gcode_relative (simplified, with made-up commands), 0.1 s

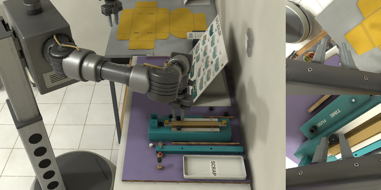R 458 -413 898, 0 0 -100, 60 -80 0, 25. L 510 341 985, 0 0 -100, 99 11 0, 28. Base. Camera -154 -1331 1973, 33 68 -65, 88 -48 -6

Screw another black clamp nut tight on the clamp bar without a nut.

T1 G91 G1 X0.0 Y0.0 Z0.0 A0.0 B0.0 C12.7 S25.5
